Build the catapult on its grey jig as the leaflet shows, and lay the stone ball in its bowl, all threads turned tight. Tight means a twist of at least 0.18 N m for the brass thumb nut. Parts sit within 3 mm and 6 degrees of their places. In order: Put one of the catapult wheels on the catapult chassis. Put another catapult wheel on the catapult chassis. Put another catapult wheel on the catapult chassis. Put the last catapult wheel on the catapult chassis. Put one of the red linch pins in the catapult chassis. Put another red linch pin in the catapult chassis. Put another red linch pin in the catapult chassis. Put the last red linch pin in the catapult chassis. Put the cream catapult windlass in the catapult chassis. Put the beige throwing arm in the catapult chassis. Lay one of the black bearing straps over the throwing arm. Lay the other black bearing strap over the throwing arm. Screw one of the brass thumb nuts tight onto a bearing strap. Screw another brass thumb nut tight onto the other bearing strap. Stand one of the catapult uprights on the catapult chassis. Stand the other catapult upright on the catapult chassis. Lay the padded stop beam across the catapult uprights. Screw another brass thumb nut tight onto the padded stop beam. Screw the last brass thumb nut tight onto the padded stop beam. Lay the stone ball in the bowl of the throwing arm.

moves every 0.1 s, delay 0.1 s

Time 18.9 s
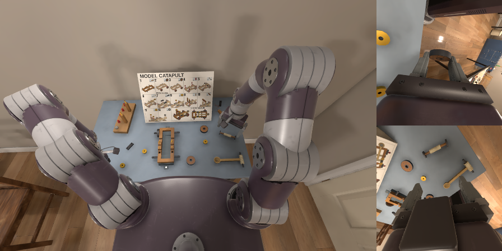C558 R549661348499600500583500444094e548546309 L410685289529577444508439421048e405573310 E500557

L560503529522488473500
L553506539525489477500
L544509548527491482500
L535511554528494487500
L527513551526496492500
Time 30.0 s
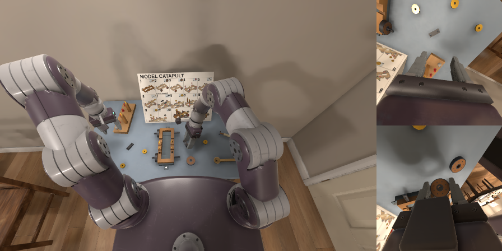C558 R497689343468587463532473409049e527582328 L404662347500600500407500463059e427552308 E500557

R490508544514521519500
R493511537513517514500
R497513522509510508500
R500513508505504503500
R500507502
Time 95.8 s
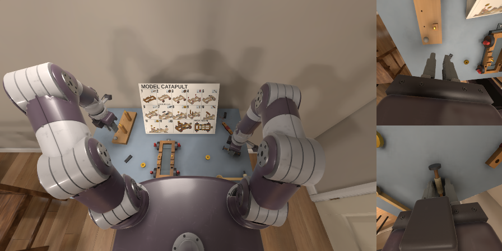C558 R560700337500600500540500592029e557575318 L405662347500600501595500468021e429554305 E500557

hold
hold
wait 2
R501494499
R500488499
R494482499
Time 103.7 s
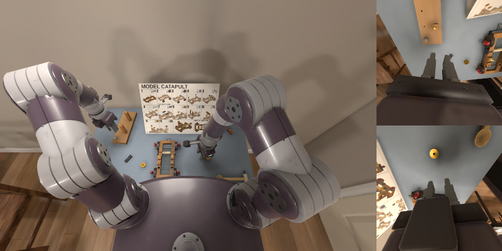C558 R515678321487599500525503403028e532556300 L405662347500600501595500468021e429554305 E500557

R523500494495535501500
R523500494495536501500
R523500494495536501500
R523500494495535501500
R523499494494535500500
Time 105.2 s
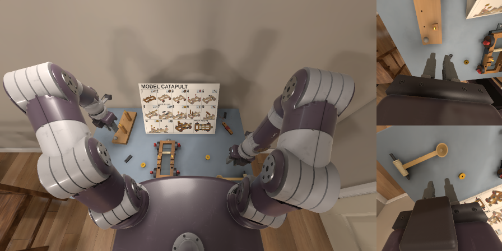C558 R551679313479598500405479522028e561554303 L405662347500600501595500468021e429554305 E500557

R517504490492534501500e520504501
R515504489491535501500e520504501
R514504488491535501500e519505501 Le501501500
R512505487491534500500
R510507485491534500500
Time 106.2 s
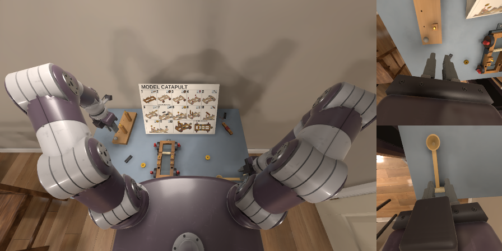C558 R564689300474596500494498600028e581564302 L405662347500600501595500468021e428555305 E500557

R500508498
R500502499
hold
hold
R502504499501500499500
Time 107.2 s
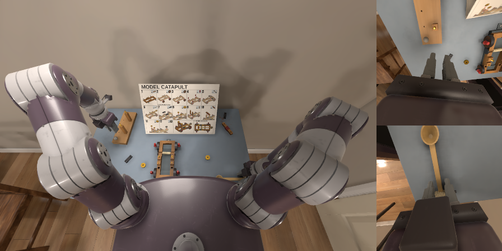C558 R565698299475597500499499600028e583573301 L405662347500600501595500468021e428555305 E500557

hold
hold
R500499499
hold
R500500499500500500472
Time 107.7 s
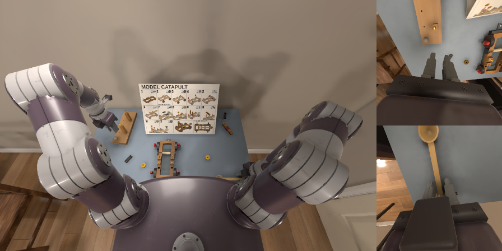C558 R565701299475597501499499600028e583576301 L405663347500600501595500468021e428555305 E500557

hold
hold
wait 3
R500494499
R500487499
R500480500502496500500
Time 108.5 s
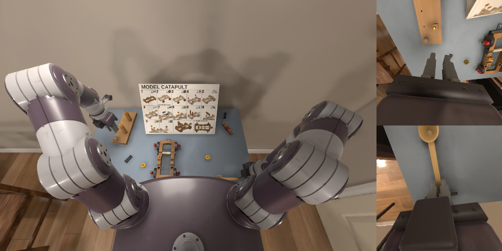C558 R565700299475597500499499600011e583575301 L405663347500600501595500468021e428555305 E500557

R499475500504491500500
R496470501506482500500
R492468502508473500500
R488472502508468500500
R485476503508466500500
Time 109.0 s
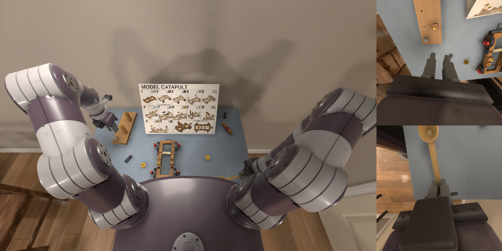C558 R563686299476597502474491596011e578561298 L405663347500600501595500468021e428555305 E500557

R483481503507465501500
R482486503506465501500
R481489504506465501500
R480491504506465501500
R480493504505465501500
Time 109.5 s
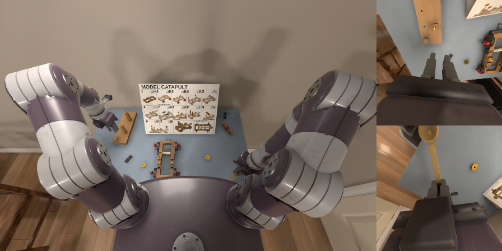C558 R554676301476597498422481559011e566552298 L405663347500600501595500468021e428555305 E500557

R480495504505465501500
R479497504504465501500
R479498505504465501500
R478498505504465501500
R478499505504465501500
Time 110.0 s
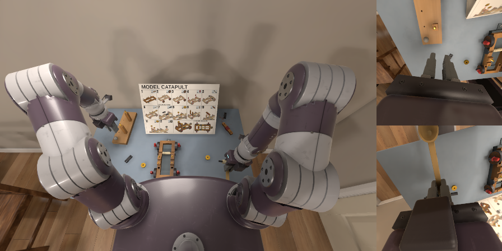C558 R541674304480597490403479490011e551549303 L405663347500600501595500468021e429555305 E500557

R478499505504465501500
R477499505504465502500
R477499506504465502500
R477499507504465501500
R476500507504465501500
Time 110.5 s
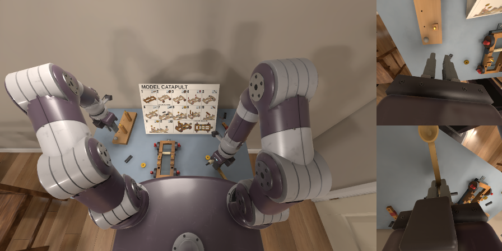C558 R530674307486598486425481436011e540549305 L405663347500600501595500468021e429555305 E500557

R475500507504465501500
R474499508504465501500e475502497
R473499508504465501500e477502495
R472499509504465501500
R471499510504465501500
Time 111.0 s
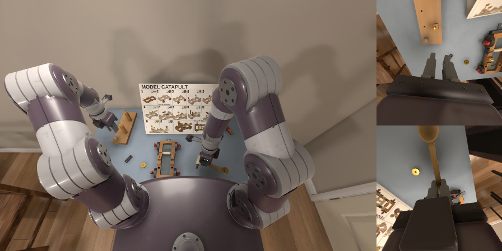C558 R516674311496599487481487403011e526550304 L405663347500600501595500468021e429555305 E500557

R471499510504465500500
R470499510505465500500
R468500510505465500500
R467500511506465500500
R467500511506466500500
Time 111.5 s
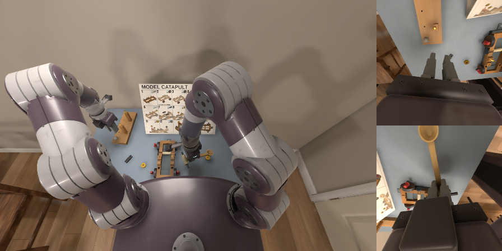C558 R500674316503600495545494411011e513552301 L405663347500600501595500468021e429555305 E500557

R466500512507466499500
R466501511507466499500
R466503511508466498500
R467505511509466498500
R470509511509467498500
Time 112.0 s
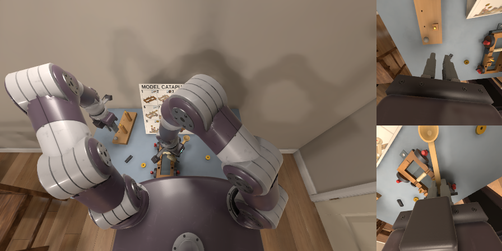C558 R481675323505599511590500456011e503556297 L405663347500600501595500468021e429555305 E500557

R477516508509472498500
R484522506508478499500
R492521503505487500500
R498516500
R501508499
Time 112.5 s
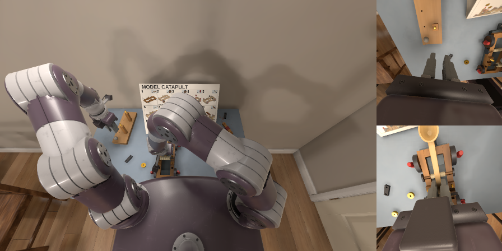C558 R469685327500596526600500501011e494568296 L405663347500600501595500468021e429555305 E500557

R502502499500500500500
hold
hold
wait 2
R502499499
hold
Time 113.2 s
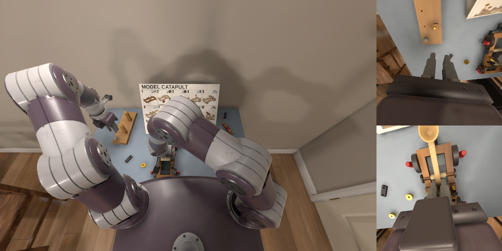C558 R469687327500597526600500501011e494568296 L405663347500600501595500468021e429555305 E500557

hold
hold
R501502499
R500504498500500501500
R500504498
R500503499
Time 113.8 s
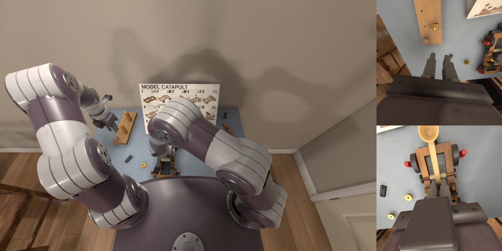C558 R469688327499597526600500501011e494569296 L405663347500600501595500468021e429555305 E500557

R501504499
R501504499
R500505499
R501505499
hold
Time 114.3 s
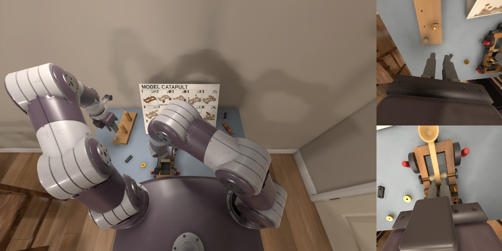C558 R469691327499597526600500501011e493571297 L405663347500600501595500468021e429555305 E500557

R501500499
hold
hold
R501500499500500500510
hold
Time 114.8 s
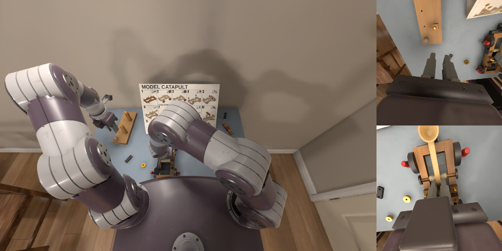C558 R469691327499596526600501501011e493572297 L405663347500600501595500468021e429555305 E500557

hold
hold
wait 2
R501495498
R501491497
R501487496
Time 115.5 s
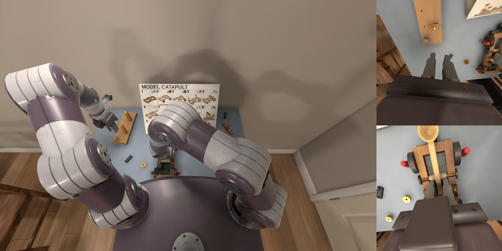C558 R469691326499596526600500501021e493572296 L405663347500600501595500468021e429555305 E500557

R502485496500499500540
R504479497501495498500
R510475500501490496500
R529476509500482491500
R546481518499477487500
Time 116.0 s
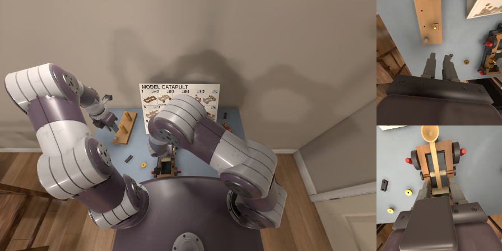C558 R471681325500596527600498509051e497563294 L406663347500600501595500468021e430555305 E500557

R557489523497477485500
R558494524495480486500
R558497523492482489500
R558498523489484492500
R558499523488485495500
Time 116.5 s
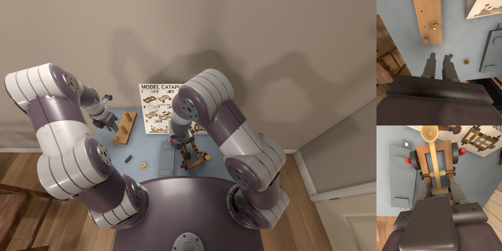C558 R498676337512597521586479547052e510556305 L405663347500600501595500468021e429555305 E500557

R558499523488485499500
R556499524488485504500
R555498524490485508500
R553498525495484511500
R553499525498482513500
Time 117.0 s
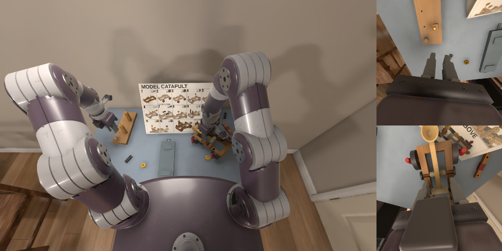C558 R528676350506600502567495574052e533556320 L405663347500600501595500468021e429555305 E500557

R553499526504480514500
R553500534510479515500
R544504547513483511500
R527511551510487506500
R511514554507490502500
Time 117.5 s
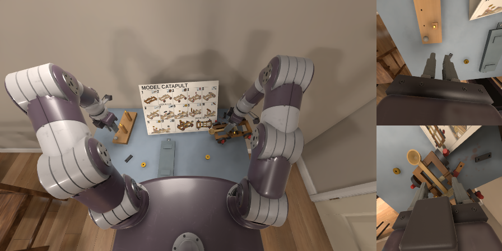C558 R554677367477597503535505593061e560563327 L405662348500600501595500468021e428555306 E500557

R500515554504493500500
R497513544502496499500
R497511532501497499500
R497515531
R497521534
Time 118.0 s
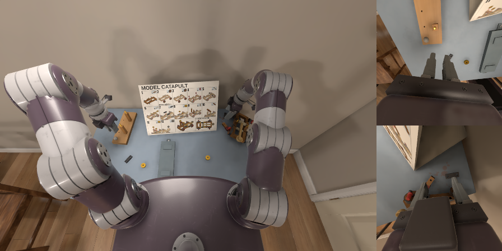C558 R557684391474597505523501597061e562583337 L405663347500600501595500468021e429554305 E500557

R497522524
R498519509502500500500
R498511501
hold
hold
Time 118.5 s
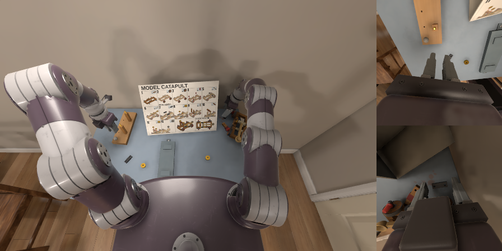C558 R556693401474596506523500597061e561599341 L405663347500600501595500468021e428554304 E500557

R500499499
hold
hold
hold
R499499499
hold
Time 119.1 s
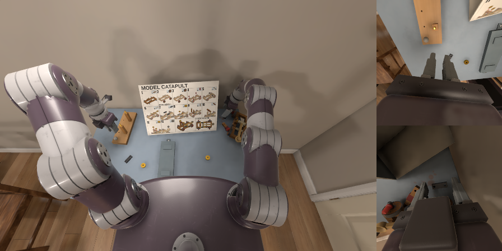C558 R556693401474596506523500597061e561599341 L405663347500600501595500468021e429555304 E500557

hold
hold
R503503497
R505507495
R505510496
R503512497
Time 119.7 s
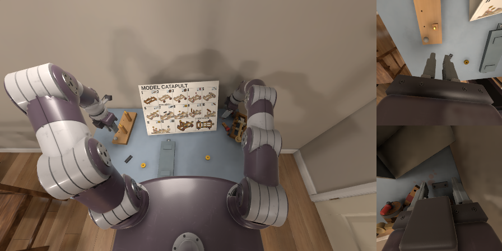C558 R557695400474596506523500597061e561599341 L405663347500600501595500468021e429555305 E500557

R501512498
R500510498
R500505499
hold
hold
